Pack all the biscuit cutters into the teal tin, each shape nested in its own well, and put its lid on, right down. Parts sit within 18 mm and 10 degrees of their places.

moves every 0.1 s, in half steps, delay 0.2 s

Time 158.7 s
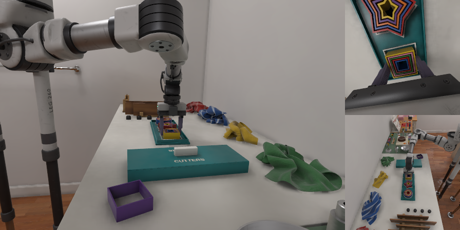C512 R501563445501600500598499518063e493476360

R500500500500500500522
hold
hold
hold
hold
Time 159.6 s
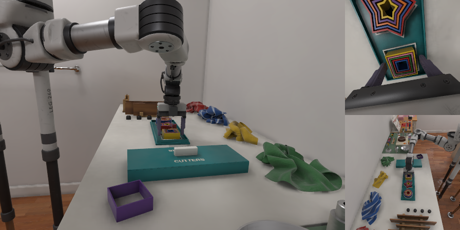C512 R501563445501600500598499518085e493476360

R490436451500514500500
R484444419500524500500
R478466397500532500500
R477488387500536500500
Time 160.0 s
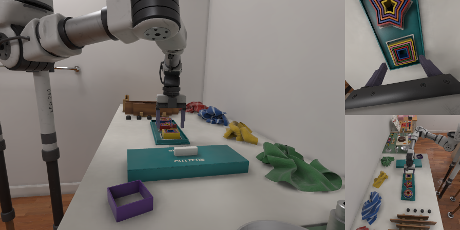C512 R500554441501600500599499514085e490471355

R477498385500538502500
R477500385498538502500
R475500386498538502500
R477500385500538500500
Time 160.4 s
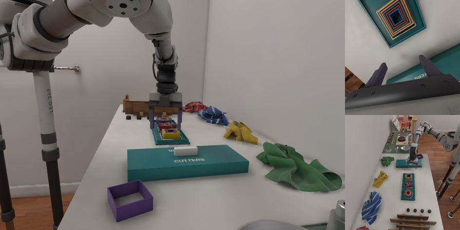C512 R495550417501600500599499487085e479465335

R477500383500538500500
R477500383500538500500
R477500385498538502500e392508424
R479500385498538502500e386524427
